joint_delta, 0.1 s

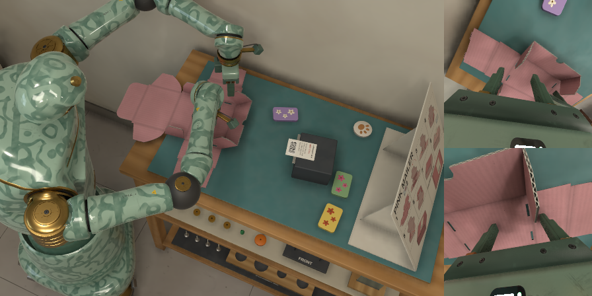R joints 100 -3 -88 73 -132 111 65, 524 78 27, 0 0 -100, -42 -91 0, 88. L joints 120 34 -100 83 -113 106 9, 608 196 118, 4 -1 -100, -10 -100 1, 57. Torso joints 186. Base. Camera 437 -708 1358, 8 48 -87, 99 -14 1

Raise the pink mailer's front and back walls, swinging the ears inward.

R490500496497496492502501 L484582537628466505810526 B500500500
